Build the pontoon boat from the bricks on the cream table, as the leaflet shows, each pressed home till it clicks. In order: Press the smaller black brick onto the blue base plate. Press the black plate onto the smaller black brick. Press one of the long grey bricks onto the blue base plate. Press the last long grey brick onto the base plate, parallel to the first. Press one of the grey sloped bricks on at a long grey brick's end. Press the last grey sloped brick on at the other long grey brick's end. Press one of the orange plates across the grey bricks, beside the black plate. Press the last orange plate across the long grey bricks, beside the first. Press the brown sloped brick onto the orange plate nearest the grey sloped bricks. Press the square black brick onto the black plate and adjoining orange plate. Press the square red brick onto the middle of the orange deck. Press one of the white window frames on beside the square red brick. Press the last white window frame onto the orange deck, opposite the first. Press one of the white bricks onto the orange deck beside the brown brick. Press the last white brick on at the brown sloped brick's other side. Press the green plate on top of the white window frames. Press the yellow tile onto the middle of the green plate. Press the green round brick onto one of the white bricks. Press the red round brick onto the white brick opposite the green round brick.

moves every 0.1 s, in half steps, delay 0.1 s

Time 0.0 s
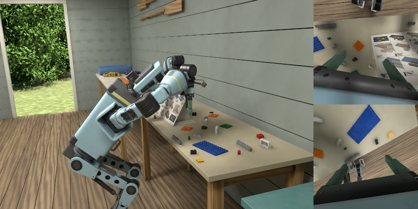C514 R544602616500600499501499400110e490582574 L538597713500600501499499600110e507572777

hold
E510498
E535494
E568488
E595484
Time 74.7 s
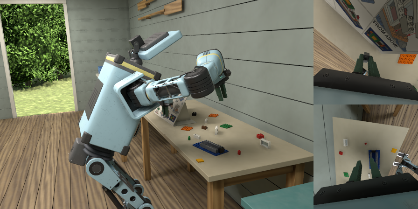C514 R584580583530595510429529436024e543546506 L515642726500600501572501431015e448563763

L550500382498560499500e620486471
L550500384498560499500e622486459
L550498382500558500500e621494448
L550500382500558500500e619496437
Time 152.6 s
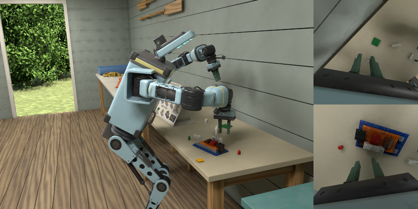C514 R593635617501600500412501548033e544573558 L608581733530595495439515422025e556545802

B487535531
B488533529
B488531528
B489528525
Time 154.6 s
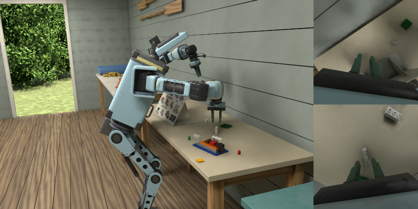C514 R595640675501600500404501529033e558575608 L585581792530595501456515412025e521545849

R500552506
R500526502
R500510500
hold
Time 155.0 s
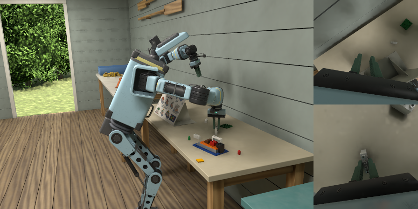C514 R595651677500600500404500530016e558581610 L585581792530595501456515412025e521545849

hold
R500500500500500500484
hold
hold
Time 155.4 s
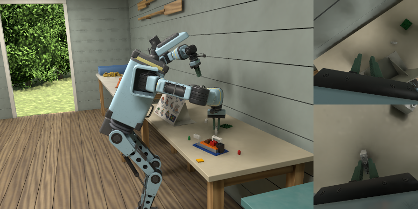C514 R595651677501600500404501530015e558581610 L585581792530595501456515412025e521545849

hold
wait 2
R496472492500496500500
R493444480500492500500
R484422451500484500500
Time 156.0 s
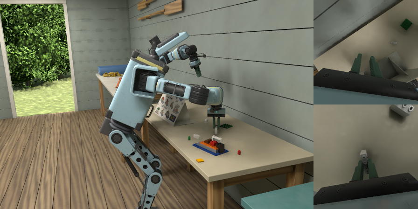C514 R595647675501600500404501528014e558580609 L585581792530595501456515412025e521545849

R475416423500474502500
R470426405500468502500e441454421
R468446399500466500500e429464421
R466470396500466500500e423482429
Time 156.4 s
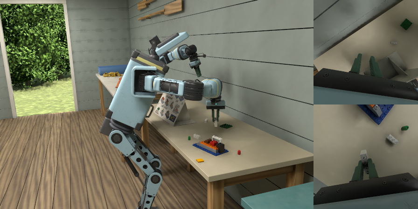C514 R589632659501600500400501508014e549571596 L585581792530595501456515412025e521546849

R468488397500466502500e421492437
R468500397500466502500e418496443
R468502399500464502500e418492449
R468500399498464500500
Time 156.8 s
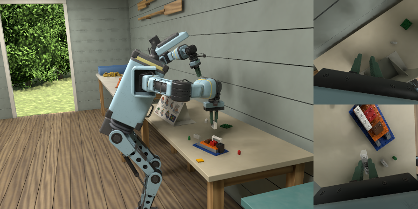C514 R582629636500600500402500483014e532568581 L585581792530595501456515412025e521545849

R468498399498466500500
R466502396500466500500
R468506401500466500500
R473526419498472500500
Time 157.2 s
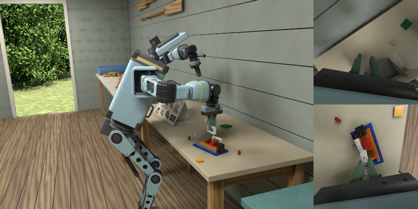C514 R576629614500600501409501458014e513567572 L585581792530595501456515412025e521546849

R483546439498480502500
R491552468500488502500
R497546488500496500500
R500530498
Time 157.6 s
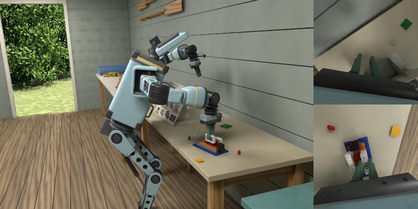C514 R572638603499600500415500447014e504568570 L585581792530595501456515412025e521546849

R500516500
hold
hold
hold
